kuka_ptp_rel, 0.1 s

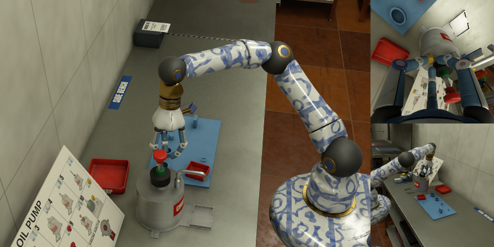R joints -134 -54 -92 83 -44 84 -75, 553 57 187, 2 23 -97, -37 91 21, 20, tips 0 -17 145, 15 9 146, -17 9 146. Torso joints 536. Base. Camera 374 1039 1159, 10 -75 -65, -99 -15 2

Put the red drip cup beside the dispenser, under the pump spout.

PTP_REL {A1 3.84, A2 -0.28, A3 2.68, A4 3.05, A5 0.02, A6 -0.71, A7 -3.42}
GRIP(4.9)
